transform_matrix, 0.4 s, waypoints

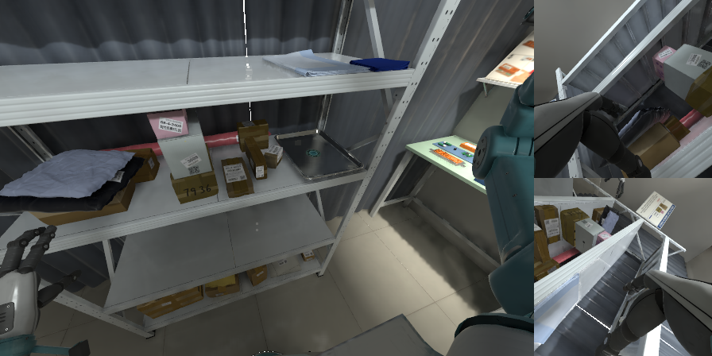R 434 -302 491, 97 -18 -17, 18 98 0, 96, tips 15 -12 123, 21 106 124, 4 106 125. L 416 327 76, 94 0 -34, -34 0 -94, 96, tips 15 12 123, 21 -106 124, 4 -106 125. Base. Head -18 41. Camera 115 -26 439, 72 -23 -65, -31 -95 0
right matrix: -0.165 0.179 0.970 0.434 0.027 0.984 -0.177 -0.302 -0.986 -0.003 -0.167 0.491; gripper: 0.096; thumb: 0.015 -0.012 0.123; index: 0.021 0.106 0.124; middle: 0.004 0.106 0.125
left matrix: 0.001 -0.343 0.939 0.416 -1.000 -0.003 0.000 0.327 0.003 -0.939 -0.343 0.076; gripper: 0.096; thumb: 0.015 0.012 0.123; index: 0.021 -0.106 0.124; middle: 0.004 -0.106 0.125
base: 0.000 0.000 0.000
head: -0.312 0.708

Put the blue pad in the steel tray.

right matrix: -0.168 0.178 0.970 0.435 0.031 0.984 -0.176 -0.302 -0.985 0.000 -0.171 0.445
left matrix: 0.001 -0.343 0.939 0.416 -1.000 -0.002 0.000 0.327 0.002 -0.939 -0.343 0.031
